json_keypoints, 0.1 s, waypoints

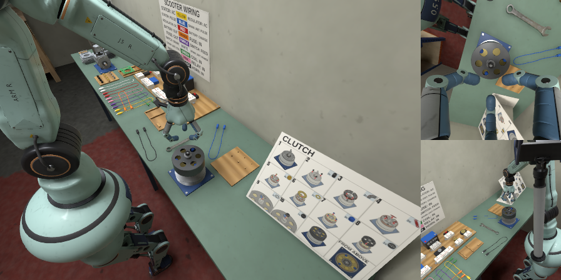R 324 -95 247, 0 0 -100, 100 -10 0, 42, tips 0 -29 132, 25 15 132, -26 15 133. Base. Camera 109 -535 736, 41 55 -73, 79 -61 -2
{"arm": {"points": [323.5, -95.2, 366.5, 293.0, -92.3, 246.4, 355.1, -98.4, 246.7], "thumb": [0.0, -29.2, 132.5], "index": [24.8, 14.8, 132.0], "middle": [-25.5, 14.8, 132.7]}, "base": [0.0, 0.0, 0.000]}

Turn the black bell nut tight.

{"done": true}
